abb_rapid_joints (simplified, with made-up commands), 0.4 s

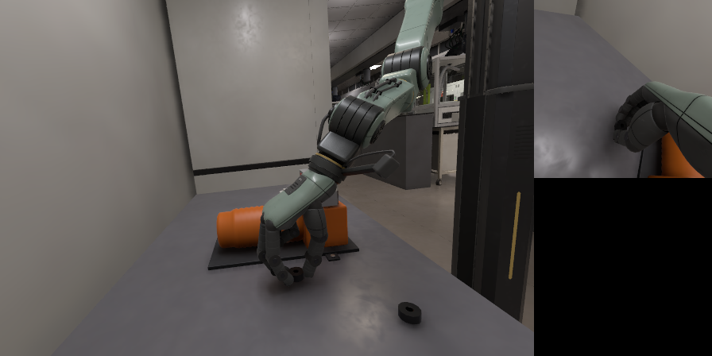R joints -63 38 39 -30 -52 53, 459 603 29, 0 -1 -100, 92 39 -1, 17, tips 20 38 148, 30 74 149, 8 74 150, -13 51 67. Torso joints 771. Camera 391 964 260, 27 -94 -19, -96 -26 -10
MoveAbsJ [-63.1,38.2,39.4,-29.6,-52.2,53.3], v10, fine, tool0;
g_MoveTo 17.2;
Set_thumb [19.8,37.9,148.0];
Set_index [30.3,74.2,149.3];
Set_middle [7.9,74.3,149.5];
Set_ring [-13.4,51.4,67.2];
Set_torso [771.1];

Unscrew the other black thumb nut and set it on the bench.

MoveAbsJ [-63.2,38.9,35.8,-31.2,-49.7,56.0], v40, fine, tool0;
g_MoveTo 18.9;
Set_thumb [19.7,36.8,148.0];
Set_index [30.3,75.3,149.3];
Set_middle [7.9,75.4,149.6];
Set_ring [-13.3,50.6,67.7];
